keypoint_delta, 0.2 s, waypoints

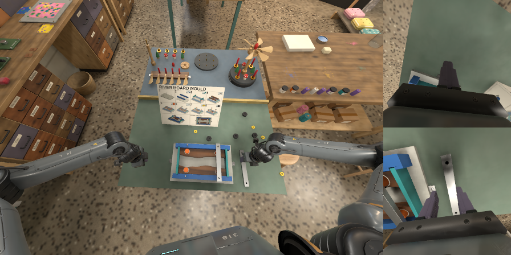R 333 799 121, 0 100 0, 100 0 -1, 44. L -272 755 115, 0 100 0, -21 0 98, 0. Base. Head -12 67. Camera 1707, 0 92 39, 100 0 0

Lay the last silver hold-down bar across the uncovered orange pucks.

R512502500499500500499500500 L501500500498501505500501496 B500500500
